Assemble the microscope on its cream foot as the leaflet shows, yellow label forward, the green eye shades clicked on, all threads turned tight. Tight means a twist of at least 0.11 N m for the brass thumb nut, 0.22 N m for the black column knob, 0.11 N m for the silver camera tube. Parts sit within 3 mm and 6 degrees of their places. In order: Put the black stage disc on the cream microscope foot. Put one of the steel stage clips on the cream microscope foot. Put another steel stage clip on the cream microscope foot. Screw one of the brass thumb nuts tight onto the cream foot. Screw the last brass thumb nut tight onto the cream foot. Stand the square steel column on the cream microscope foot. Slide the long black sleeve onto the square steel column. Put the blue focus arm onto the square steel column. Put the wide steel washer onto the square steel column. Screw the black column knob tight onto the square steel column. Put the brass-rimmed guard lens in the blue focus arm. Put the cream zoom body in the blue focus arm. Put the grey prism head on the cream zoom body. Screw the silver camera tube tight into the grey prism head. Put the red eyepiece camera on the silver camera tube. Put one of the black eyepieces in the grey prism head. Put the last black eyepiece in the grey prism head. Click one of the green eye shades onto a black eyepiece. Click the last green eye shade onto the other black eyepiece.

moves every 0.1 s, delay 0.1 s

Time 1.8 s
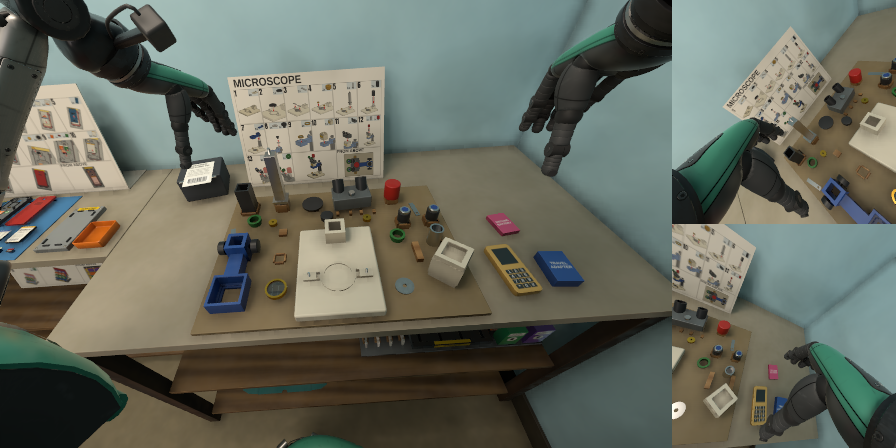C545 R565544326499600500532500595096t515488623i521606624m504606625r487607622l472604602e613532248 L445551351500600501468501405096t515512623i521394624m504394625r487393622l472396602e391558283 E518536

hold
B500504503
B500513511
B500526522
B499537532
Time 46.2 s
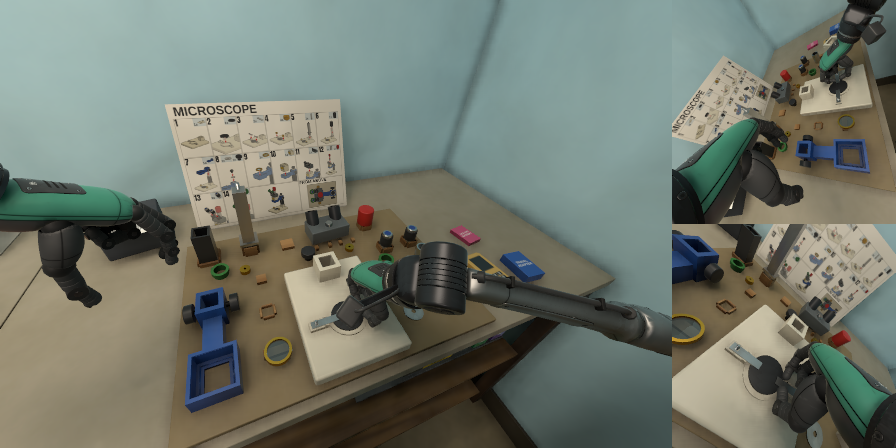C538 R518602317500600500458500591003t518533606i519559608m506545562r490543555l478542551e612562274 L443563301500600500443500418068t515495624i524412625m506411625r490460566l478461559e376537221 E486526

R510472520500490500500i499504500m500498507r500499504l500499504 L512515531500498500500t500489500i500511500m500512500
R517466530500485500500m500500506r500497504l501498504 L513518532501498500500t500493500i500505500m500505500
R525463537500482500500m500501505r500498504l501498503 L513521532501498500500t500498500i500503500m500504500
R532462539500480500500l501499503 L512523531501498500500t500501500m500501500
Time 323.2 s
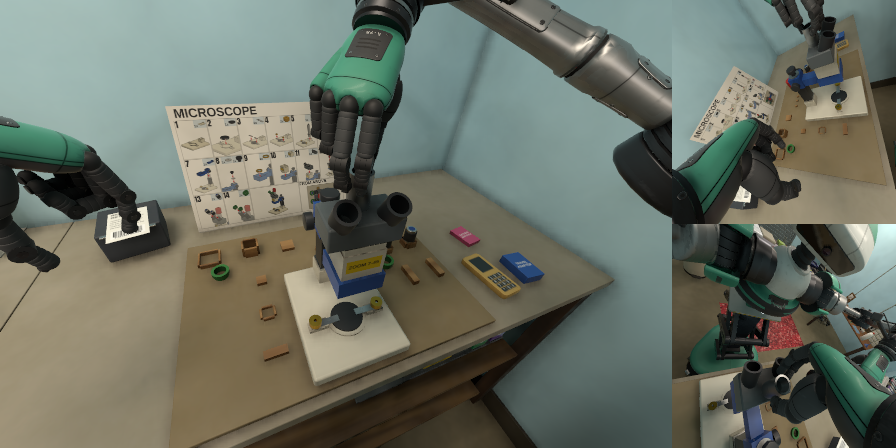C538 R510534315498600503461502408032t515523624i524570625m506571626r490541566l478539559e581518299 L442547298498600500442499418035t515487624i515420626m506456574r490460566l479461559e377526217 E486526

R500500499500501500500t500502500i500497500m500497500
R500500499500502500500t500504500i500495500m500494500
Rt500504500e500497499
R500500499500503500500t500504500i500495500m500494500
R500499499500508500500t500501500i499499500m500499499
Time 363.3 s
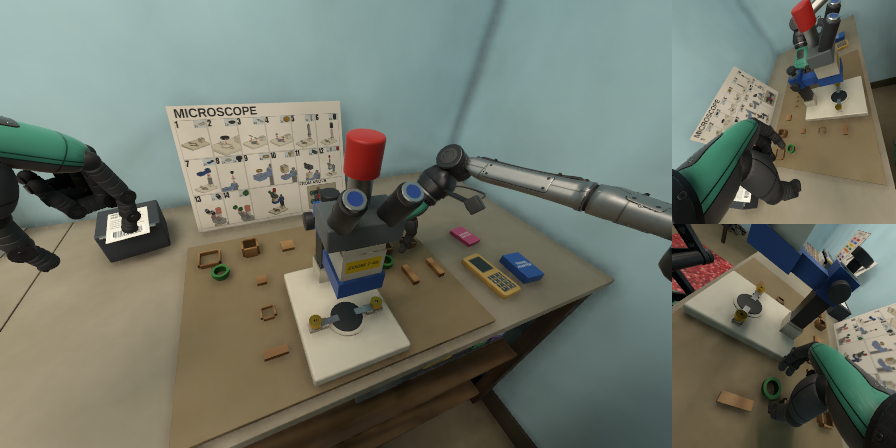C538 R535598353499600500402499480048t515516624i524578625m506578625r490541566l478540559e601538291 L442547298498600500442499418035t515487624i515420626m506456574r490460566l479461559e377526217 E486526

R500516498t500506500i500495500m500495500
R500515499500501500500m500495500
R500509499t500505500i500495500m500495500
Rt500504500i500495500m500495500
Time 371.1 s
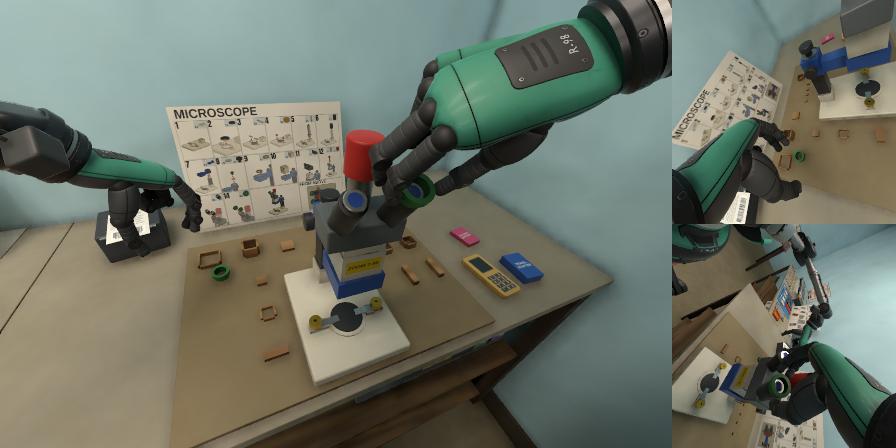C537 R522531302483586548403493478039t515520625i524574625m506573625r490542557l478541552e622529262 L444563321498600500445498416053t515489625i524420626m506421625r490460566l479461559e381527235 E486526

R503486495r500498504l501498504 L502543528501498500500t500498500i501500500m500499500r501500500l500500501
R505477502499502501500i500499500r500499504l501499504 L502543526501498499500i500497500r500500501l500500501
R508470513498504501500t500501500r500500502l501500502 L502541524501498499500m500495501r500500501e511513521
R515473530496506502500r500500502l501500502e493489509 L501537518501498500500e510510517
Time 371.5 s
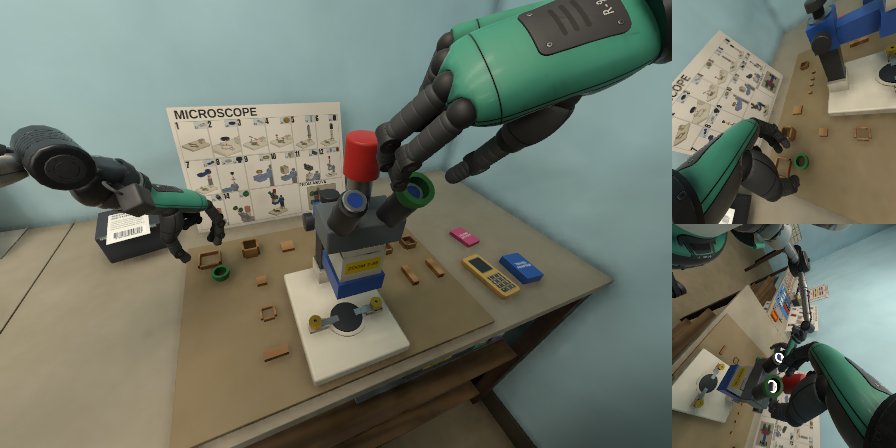C537 R523527301483586548403493478044t515517624i523576625m506576625r490540562l478539557e622528263 L445581334498600500447499415042t515481624i524424625m506424625r490460566l479461559e385532244 E486526

R522482543494508502500r500500502l500500501 L501531512
R528492549493508502500 L501523506501499500500
R531500550492508501500 L500515503
R535507548490509500500 L500507500
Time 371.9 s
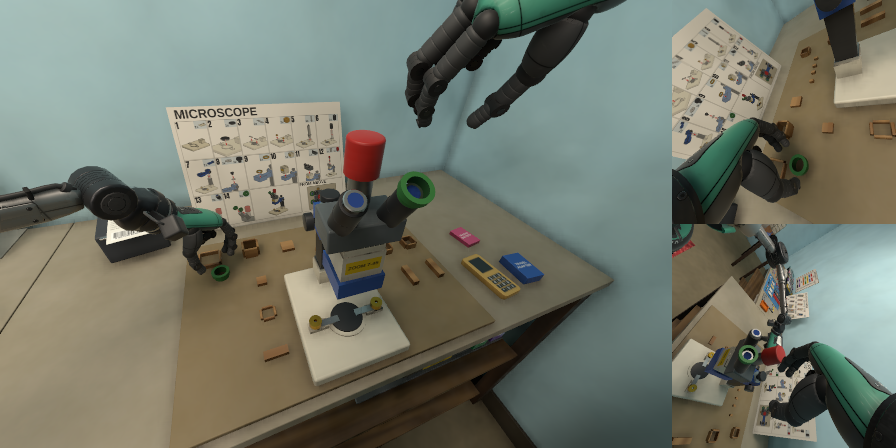C537 R532517317485589542401488489043t515518624i523576625m506576625r490540565l478539560e619525267 L446596341499600500449499414048t515485625i523422625m506422625r490460566l479461560e388536249 E486526

R539511544489509499500 L500502499
R542514540488509498500
R545516536487509498500
R547520532486510497500e494497508
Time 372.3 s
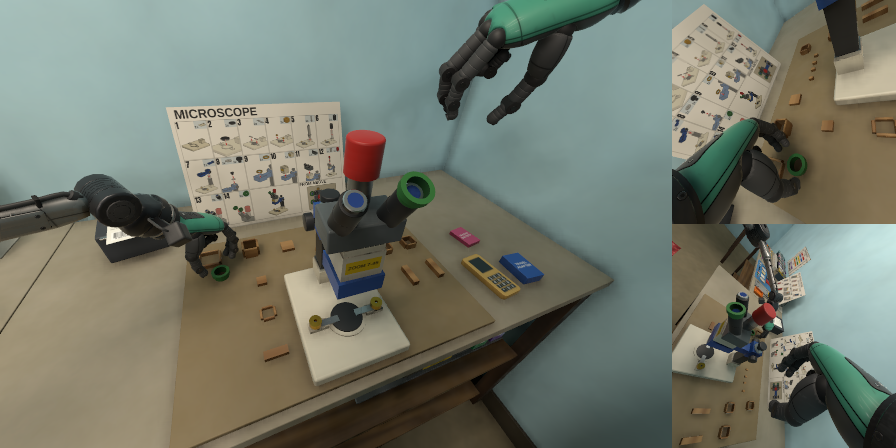C537 R548521336490595528401488504043t515518624i523576625m506576625r490540566l478539560e617525271 L446598342499600500449500414048t515485625i523422625m506422625r490460566l479461560e389537250 E486526

R547522527485510495500e493495508
R542523519486508495500
R534524512488507495500
R522521506492505496500
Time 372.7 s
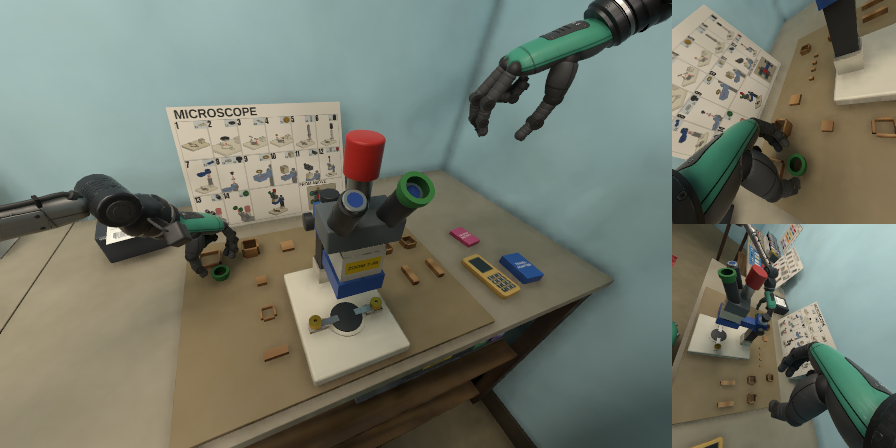C537 R567529348496600508402495518043t515518624i523576625m506576625r490540566l478539560e615524274 L446598342499600500449500414048t515485625i523422625m506422625r490460566l479461560e388537250 E486526

R511516502496502498500
R504508500
hold
R500500499
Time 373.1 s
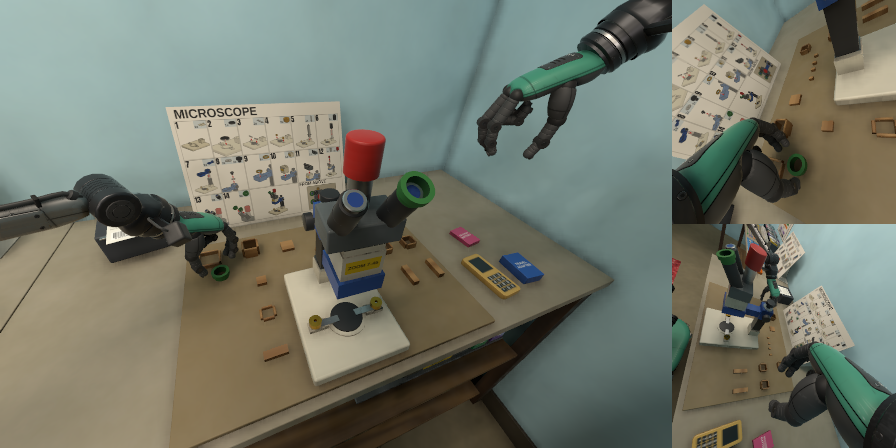C537 R573536349500600500403500523043t515518624i523576625m506576625r490540566l478539560e615525275 L446598342499600500449500414048t515485625i523422625m506422625r490460566l479461560e388537250 E486526

hold
L500501499
L501506498
L501512498t500496499i500502500m500503500
L501515498t500493499i500505500m500505500
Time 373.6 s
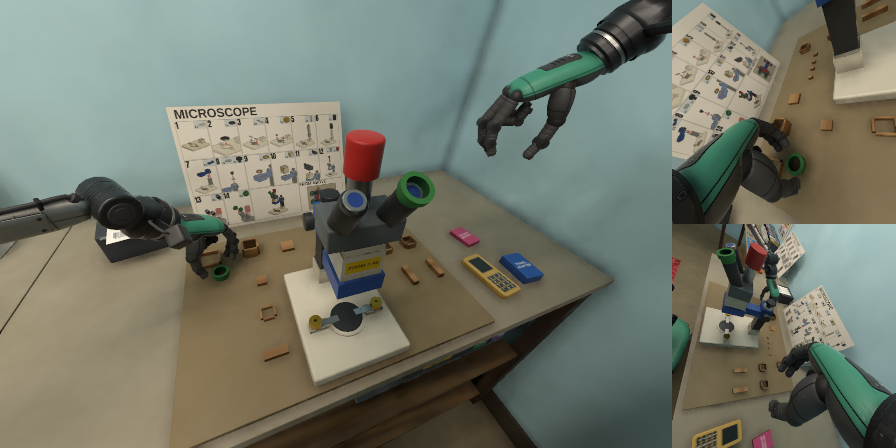C537 R573537349500600500403500523043t515518624i523576625m506576625r490540566l478539560e615526275 L446600341499600500449499414048t515484625i523422625m506422625r490460566l479461560e388538250 E486526

L500514498501499501500t500494500m500505500
L500509498i500504500m500505500
Lt500497500i500504500m500505500
Lt500496500i500504500m500505500
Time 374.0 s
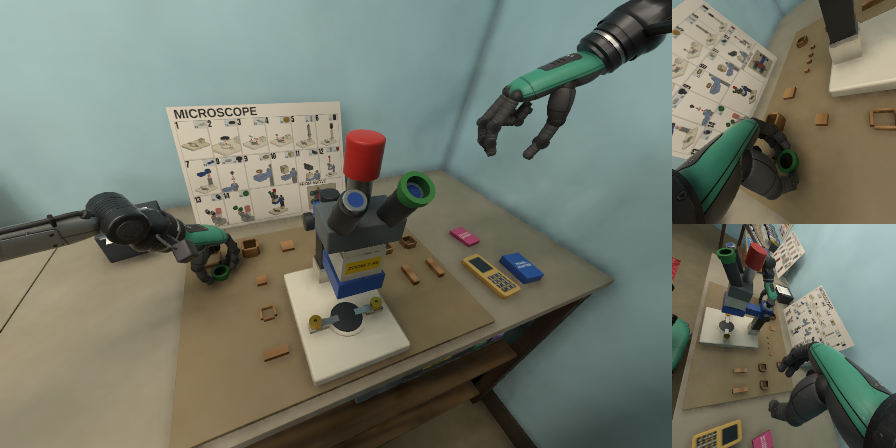C537 R573537349500600500403500523043t515518624i523576625m506576625r490540566l478539560e615526275 L446605341498600501450500413036t515478624i523427625m506428625r490460566l479461560e389540250 E486526

Lt500496500i500504500m500505500
Lt500501500i500504500m500500499
Lt500498499i500499500m500501499
Lt500490498i500502500m500504499r500500499l500500499
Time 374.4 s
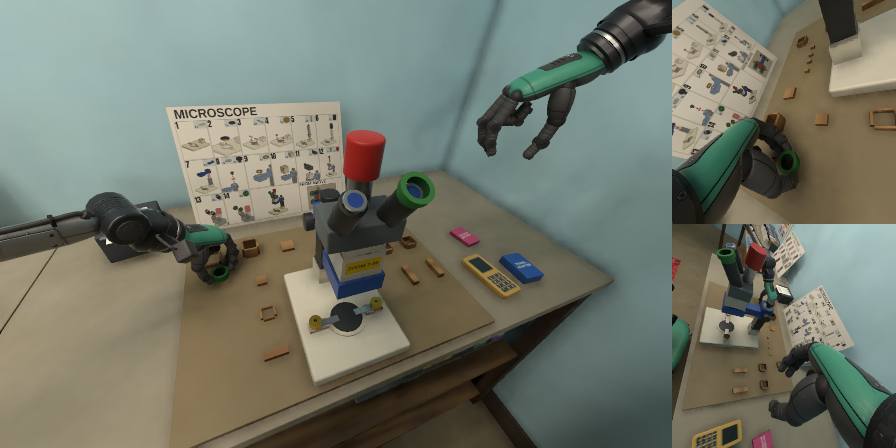C537 R573537349500600500403500523043t515518624i523576625m506576625r490540566l478539560e615526275 L446605341498600501450500413032t515478625i523431625m506431625r490460566l479461560e389540250 E486526

L500498499t501484497i500504499m500507499r500500497l501500497
L500492499t501487497i499506499m500507498
L501483499500501500500t501487497i499507498m500509497r500500497l501499497
L503468500502504501500r500500497e499488498
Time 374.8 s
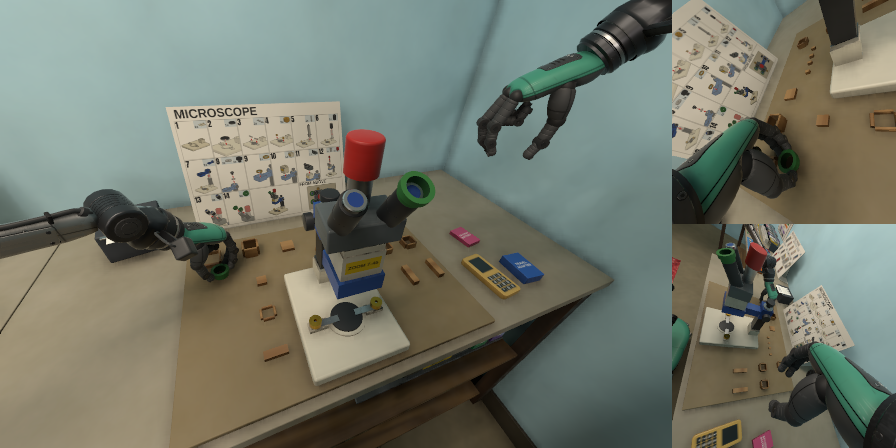C537 R573537349500600500403500523043t515518624i523576625m506576625r490540566l478539560e615526275 L446602341498600501450500413029t515474624i524430625m506431626r490460563l479461557e389539250 E486526

L506455502505507502500r500500497l500500498e500484499
L510445505507511503500r500500497l500500498e502482501
L514441508508513504500e506483506
L519441510508514505500r500499497l500499498e511482512
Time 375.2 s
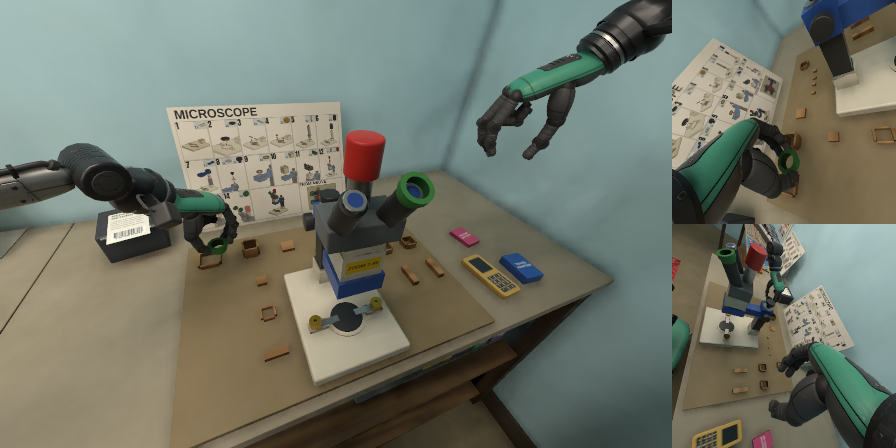C537 R573537350500600500403500523043t515518624i523576625m506576625r490540566l478539560e615526275 L449583343495599509440504420029t515475624i524431625m506432625r490460560l479460554e388533249 E486526

L523442512508515505500e514481514
L528445512508516505500
L533446513508515506500t501486497i499507499r499499499l500499498
L537450512507515506500t501484496m500509497
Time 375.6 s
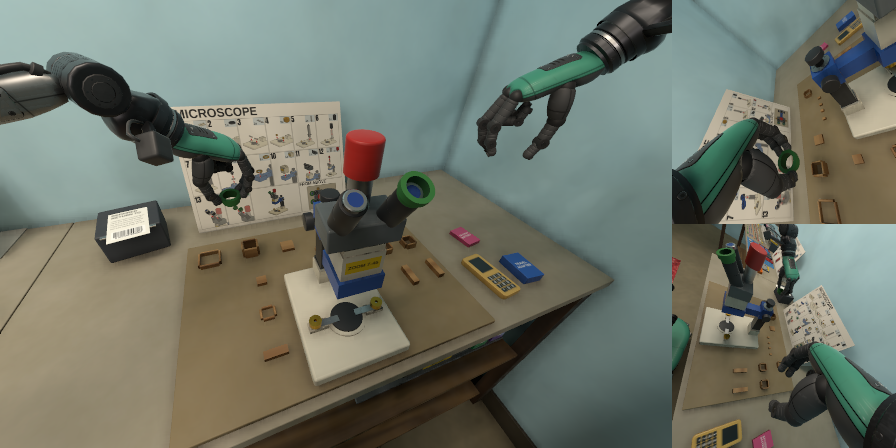C537 R573537349500600500403500523043t515518624i523576625m506576625r490540566l478539560e615526275 L459559349491597522423507436029t515475624i524431625m506432625r490459558l479459552e394525254 E486526

L541452511506515506500t502482495i499509498m500510496r500499499
L544454509505515506500r500499499e537479523
L546456506505514507500e541477520
L548458501505514507500r500499499e544479519
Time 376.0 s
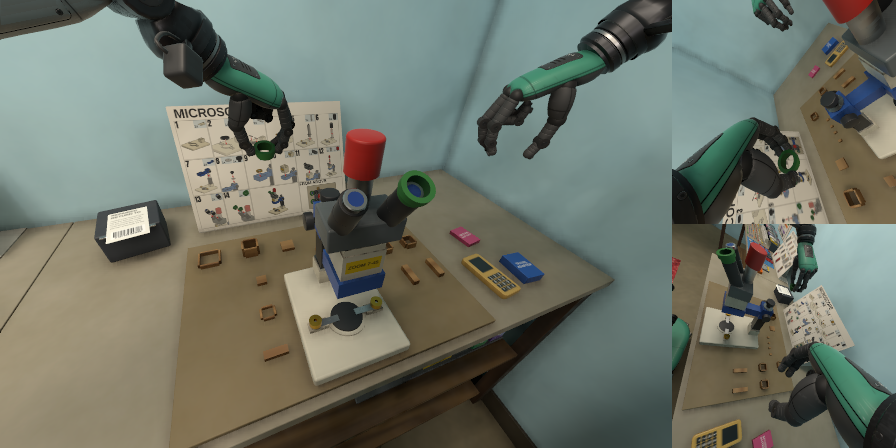C538 R573536349500600500403500523043t515518624i523576625m506576625r490540566l478539560e615525274 L477539353488594532411504455028t516475624i524431625m507432625r490458556l478458551e407517264 E486526

L549459496505514507500e543480513
L549462487504515507500
L548464479504515508500
L544468468503514508500
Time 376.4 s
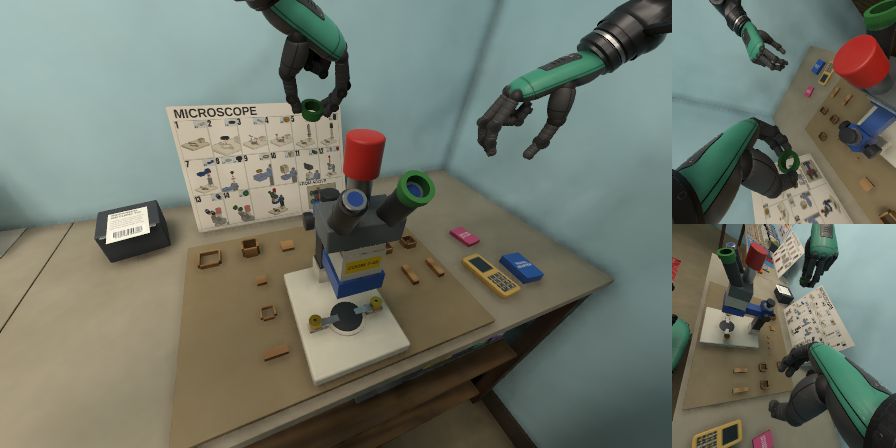C538 R573536349500600500403500523043t515518624i523576625m506576625r490540566l478539560e615525275 L497522351485590540403495475028t516475624i524431625m507432625r490457556l478458551e425508270 E486526

L538473457503514508500e517481494
L529480446502514508500e504483491
L519487440501514508500e494485489
L510496437500514508500
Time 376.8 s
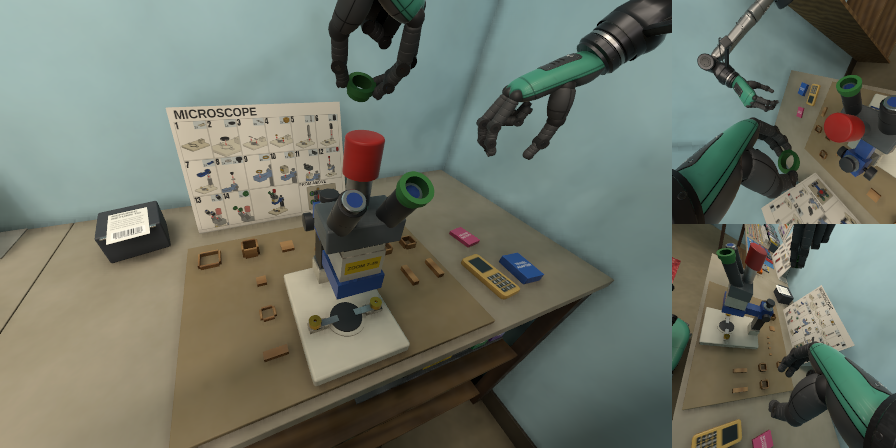C537 R573537350500600500403500523043t515518624i523576625m506576625r490540566l478539560e615525275 L511513332483587547402483495028t516475624i524431625m507432625r490457556l478458551e433500268 E486526

L503502437500513508500
L497511440499513508500e479498491
L493518446499512507500e478501492
L491525457499510506500e479506495
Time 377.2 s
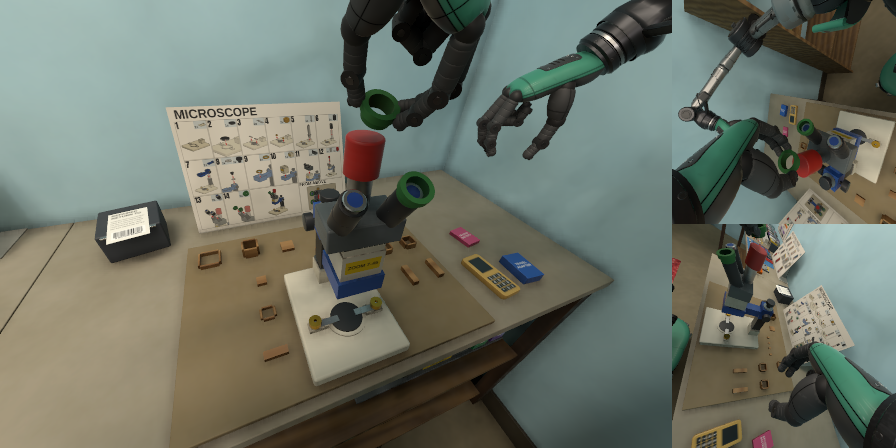C537 R573537350500600500403500523043t515518624i523576625m506576625r490540566l478539560e615526275 L512515307482584551405471514028t516475624i524431625m507432625r490457556l478458551e426497263 E486526

L491530469498508505500e482510498
L493527482498505503500
L496520492498502502500
L498510498
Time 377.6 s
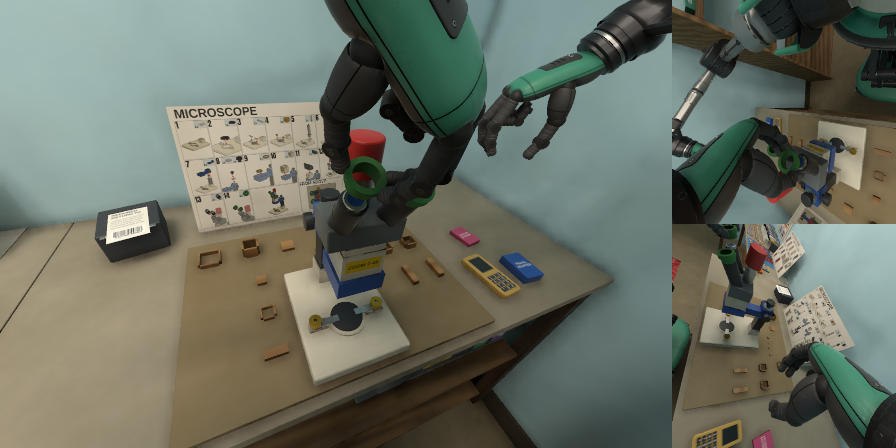C538 R573537349500600500403500523043t515518624i523576625m506576625r490540566l478539560e615526275 L509526296482584552409466524028t516475624i524431625m507432625r490457556l478458551e418500261 E486526

L499503499
hold
hold
L500500499
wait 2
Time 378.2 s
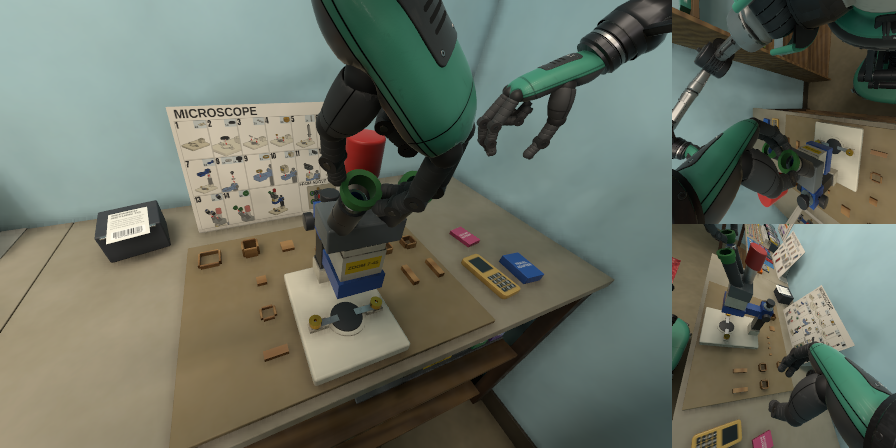C538 R573536349500600500403500523043t515518624i523576625m506576625r490540566l478539560e615525275 L508528296482584551409466524028t516475624i524431625m507432625r490457556l478458551e417501262 E486526

hold
L500501500
L500503501
L499504502499500499500
L499504502
L499503501500500500500
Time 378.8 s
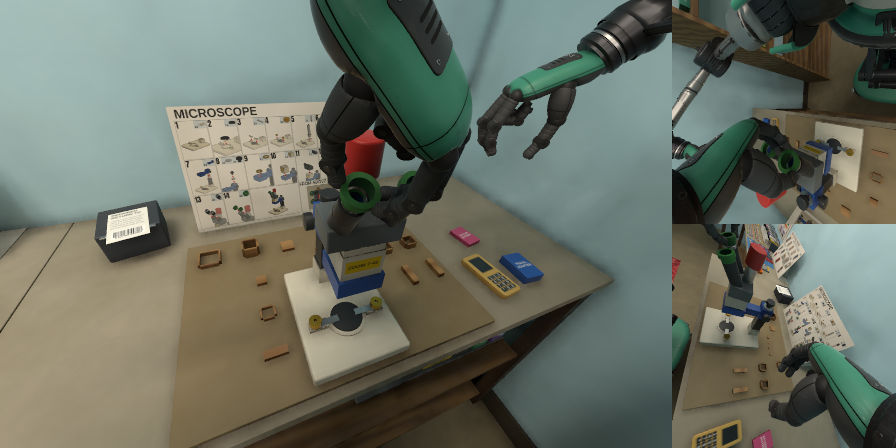C537 R573536349500600500403500523043t515518624i523576625m506576625r490540566l478539560e615525275 L508529297482584551409466524028t516475624i524431625m507432625r490457556l478458551e417502262 E486526

L499503501
L500503500
hold
hold
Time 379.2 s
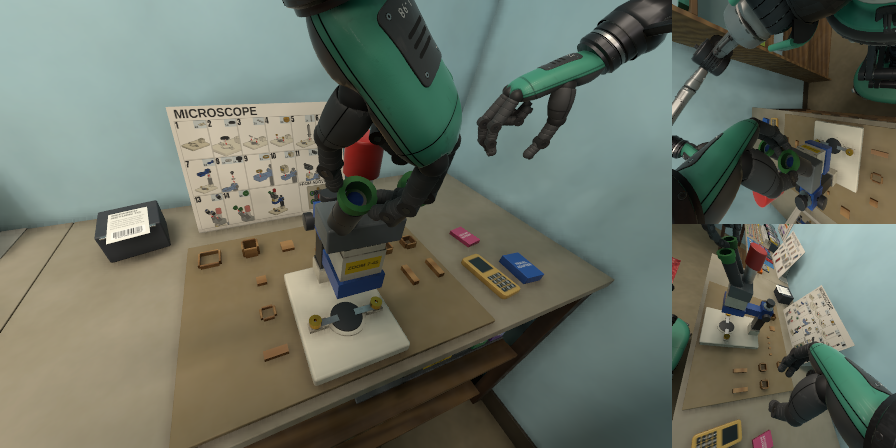C537 R573536349500600500403500523043t515518624i523576625m506576625r490540566l478539560e615526275 L508530298482584551409466524028t516475624i524431625m507432625r490457556l478458551e417502263 E486526

hold
L499503501t502477493i498511497m499512496
L498506503t503465487i497517495m499517493r500500501l500500501
L498509505t504461484i497519494m499519492
L498510506t504461483m499520492
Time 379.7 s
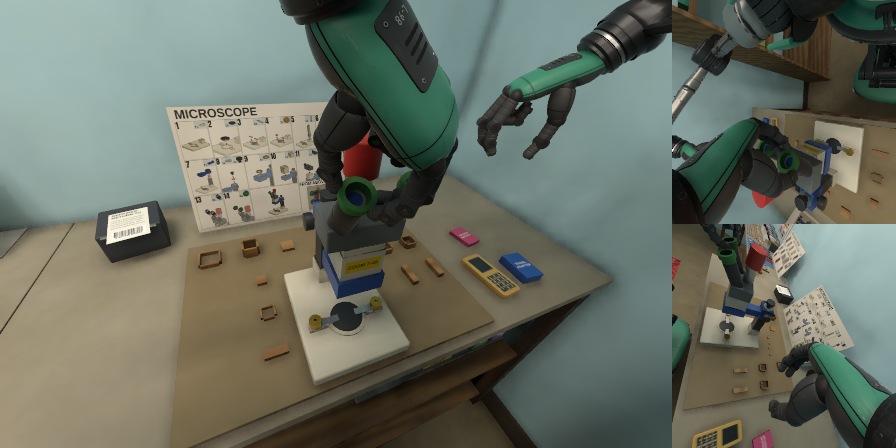C537 R573536350500600501403500523043t515518624i523576625m506576625r490540566l478539560e615526275 L507531298483584551409466524027t516474624i523432625m506433624r490457556l478458551e416503263 E486526

L498510506i498519494r499499499
Lm500518493l500500499
hold
hold
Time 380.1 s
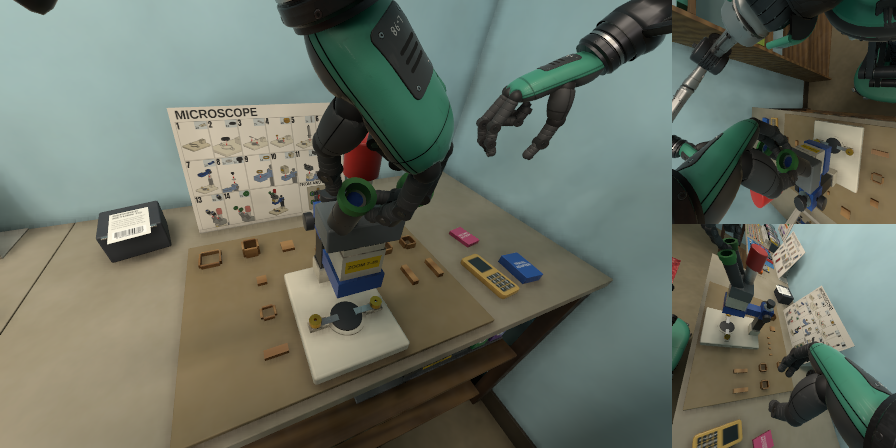C537 R573536350500600501403500523043t515518624i523576625m506576625r490540566l478539560e615526275 L507532299483584551409466524026t516474624i524432625m504434624r489457556l478458551e416504264 E486526

L500503501
L501499498500500500500t503470489i498514496m501514495
L501499498t501489498i499505499m500505499
Lt500501500i500499500m500500499
Lt500501500m500499500
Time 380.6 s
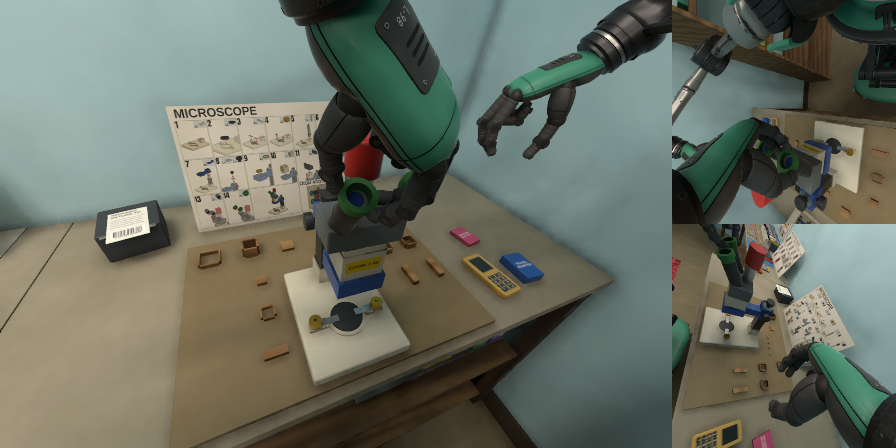C538 R573537349500600500403500523043t515518624i523576625m506576625r490540566l478539560e615525275 L508531298483584551409466524027t516474624i524432625m505433625r489457556l478458551e416503263 E486526

Lt500501500i500498500m500499500
Lt500501500i500498500m500498500
Lt500506500i500495500m500494500r500501501l500501501
Lt500508499i500494500m501492500r500500503
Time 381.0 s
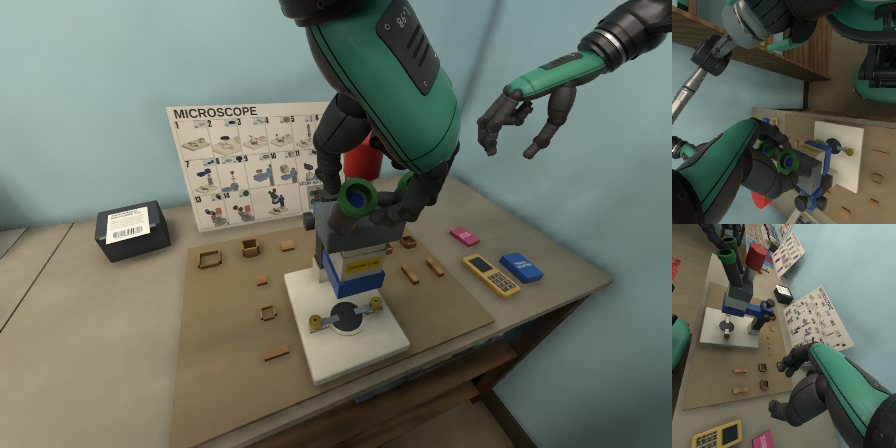C537 R573536349500600501403500523043t515518624i523576625m506576625r490540566l478539560e615525275 L508531298483584551409466524032t516477625i524430625m505431625r489457556l478458551e416503263 E486526

Lt500505499i499497500m501495500r500501505l501502505
Lt500501500r501504505l501501504
Lm501500500r500502505l501502504
L500499499r500501505l501501503
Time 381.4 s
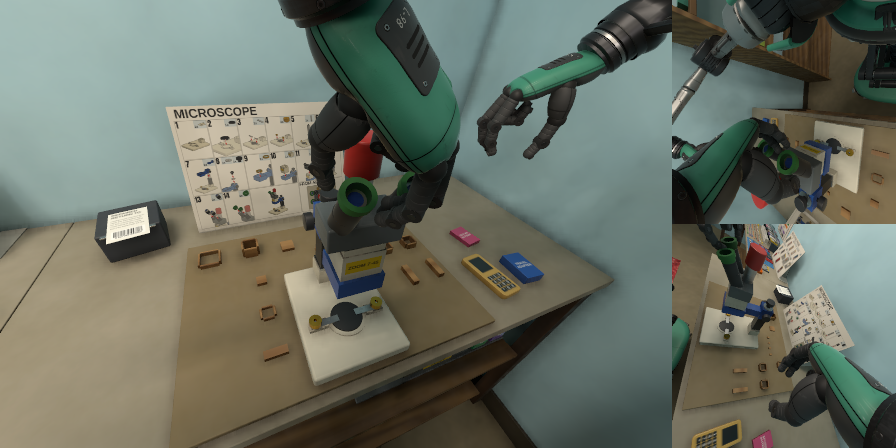C537 R573536349500600500403500523043t515518624i523576625m506576625r490540566l478539560e615525275 L508531298483584551409466524045t515484624i524425625m505424625r490459561l478460555e416503263 E486526

hold
L500499498l501500502
hold
L500499498
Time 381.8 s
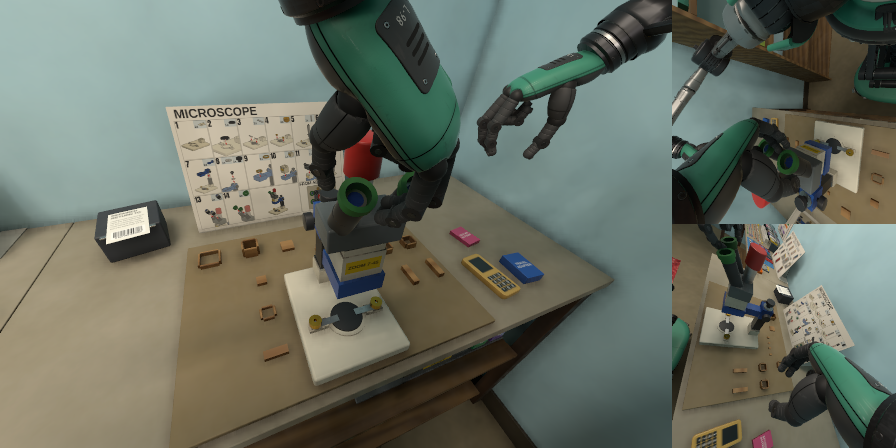C537 R573536349500600500403500523043t515518624i523576625m506576625r490540566l478539560e615525275 L508531297483584551409467524044t515483624i523425625m506424625r490460566l479462558e416503263 E486526

L501498498l500499501
L501492496i500499500
L501484495501499500500
L494474504501495497500e500491494
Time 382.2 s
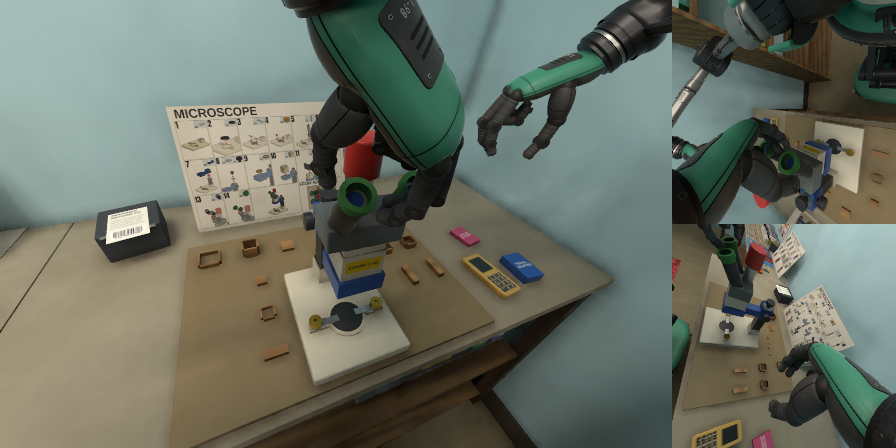C537 R573536349500600500403500523043t515518624i523576625m506576625r490540566l478539560e615526275 L508530297483584551409467524044t515483624i523425625m506424625r490460566l479461559e417503263 E486526

L485466517500491494500e494493492
L473462529500487491500e489497491
L465461534499484490500e488499491
L459461534499482489500
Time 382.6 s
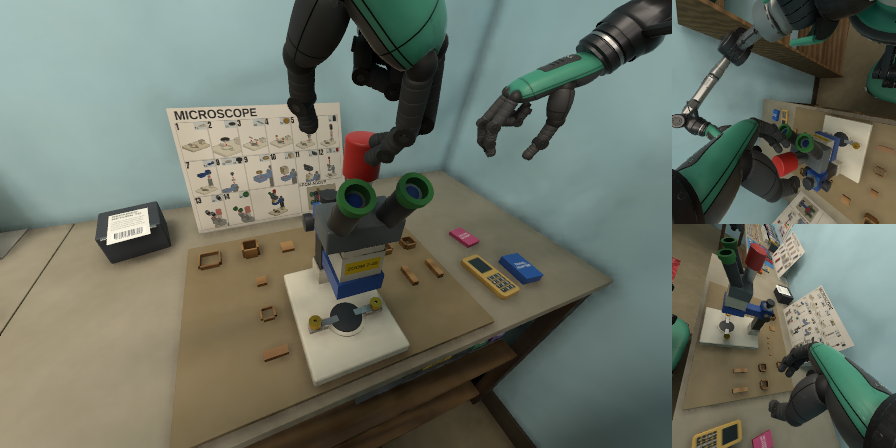C537 R573537350500600501403500523043t515518624i523576625m506576625r490540566l478539560e615526275 L502517303483585550404474513044t515483624i524424625m506424625r490460566l479461560e415500260 E486526

L455462529499481489500
L450464521498481489500
L446467513497481490500e483499484
L442475501496481490500e477501479
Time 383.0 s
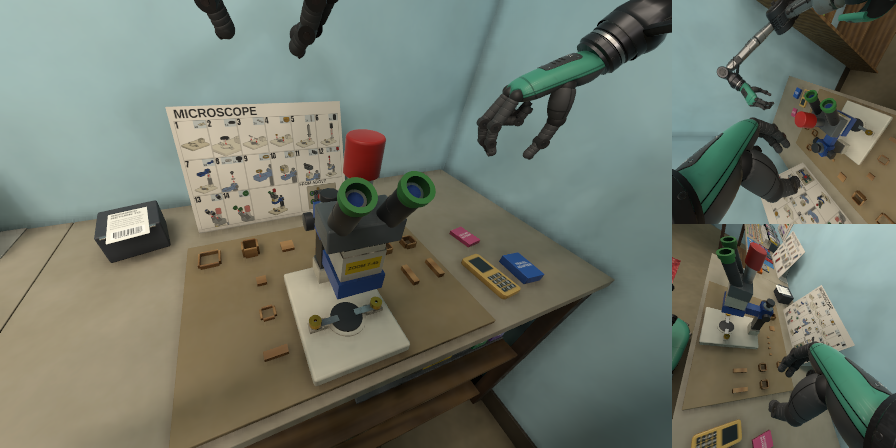C538 R573537349500600500403500523043t515518624i523576625m506576625r490540566l478539560e615525274 L487502315485589544401488490044t515483624i524424625m506424625r490460566l479461560e409500255 E486526

L440485490495481491500e470506473
L442501478494480491500
L448517471492480491500
L458534470491480492500t500499500
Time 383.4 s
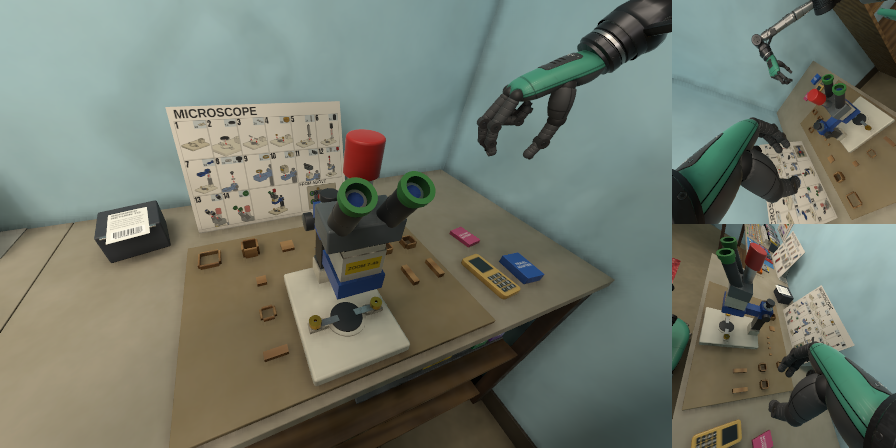C537 R573537349500600500403500523043t515518624i523576625m506576625r490540566l478539560e615525274 L459494313488594532408503460044t515483624i524424625m506424625r490460566l479461560e396502244 E486526

L469545472490480492500
L478555478489480493500e475527464
L485559484488480494500
L491556489489482495500
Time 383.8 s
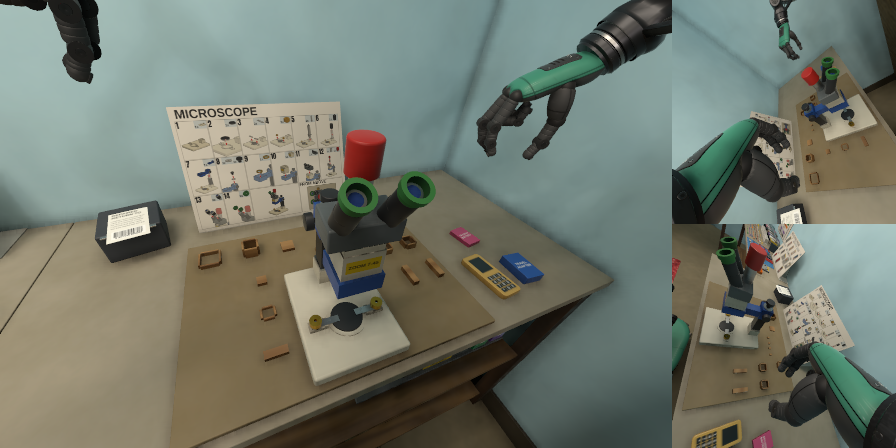C537 R573537349500600500403500523043t515518624i523576625m506576625r490540566l478539560e615526275 L445513302493598517425506434044t515482624i524424625m506424625r490460566l479461560e382515228 E486526

L494550493490485496500
L497537497493490497500
L499523499
L500511499499499500500
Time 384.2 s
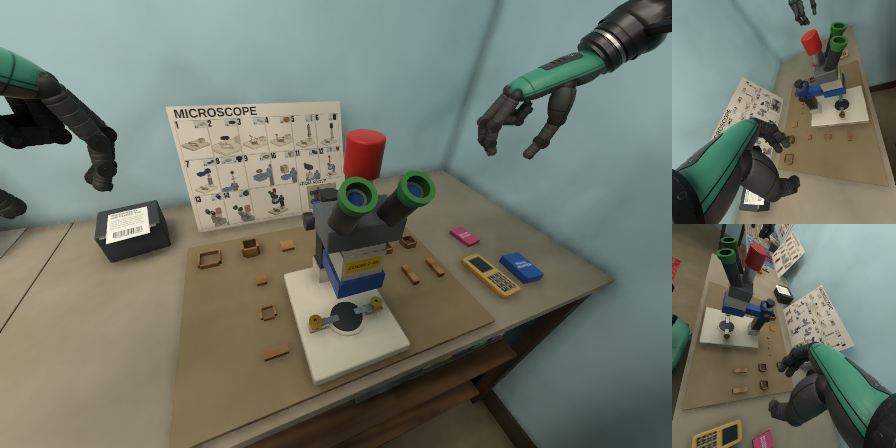C538 R573536349500600500403500523043t515518624i523576625m506576625r490540566l478539560e615525275 L442534298498600502441500419043t515482624i524424625m506424625r490460566l479461560e378523221 E486526

hold
hold
L500499499500500500500
hold
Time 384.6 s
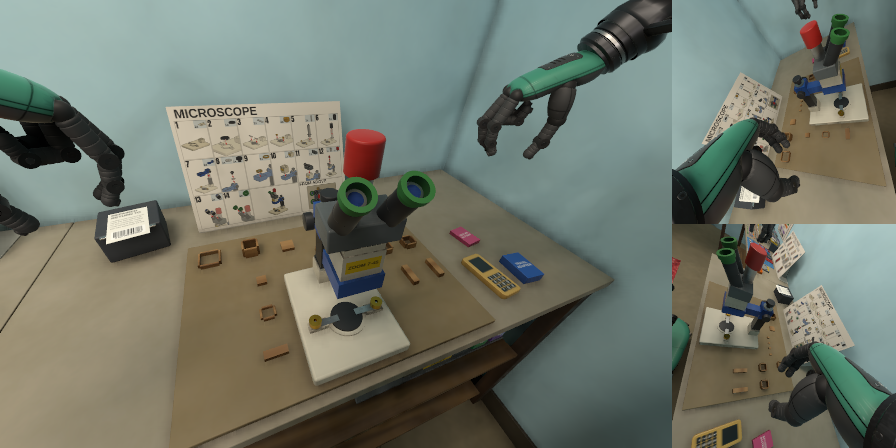C537 R573536349500600500403500523043t515518624i523576625m506576625r490540566l478539560e615525275 L442536298498600501442499418043t515482624i524424625m506424625r490460566l479461560e378524220 E486526

hold
hold
hold
hold
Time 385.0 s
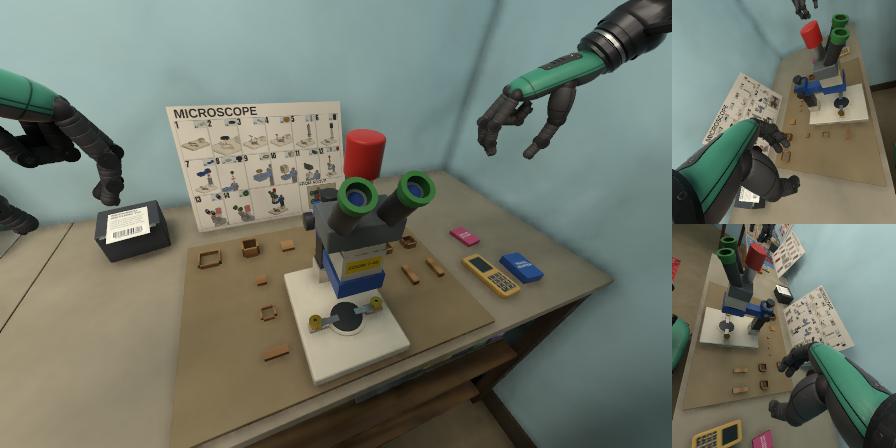C538 R573536349500600500403500523043t515518624i523576625m506576625r490540566l478539560e615525275 L442536298498600501442499418043t515482624i524424625m506424625r490460566l479461560e378524220 E486526

hold
hold
hold
hold
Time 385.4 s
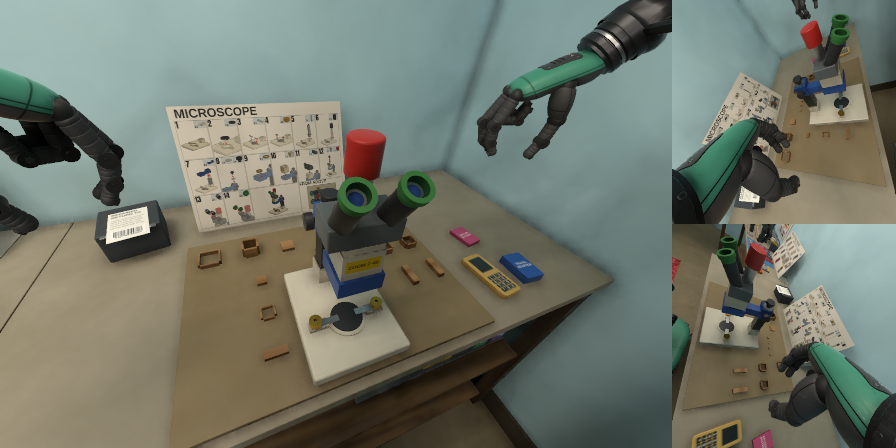C538 R573536349500600500403500523043t515518624i523576625m506576625r490540566l478539560e615525275 L442536298498600501442499418043t515482624i524424625m506424625r490460566l479461560e378524220 E486526

done
